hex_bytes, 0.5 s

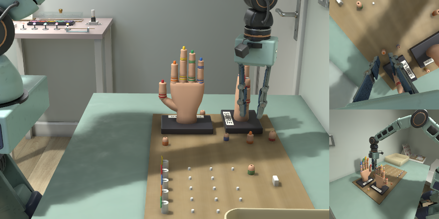R 221 441 1181, -1 100 0, -95 -1 33, 29. Base. Camera 546, 0 35 94, 100 0 0

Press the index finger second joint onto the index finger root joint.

8097E594E80380182EC9A800800800
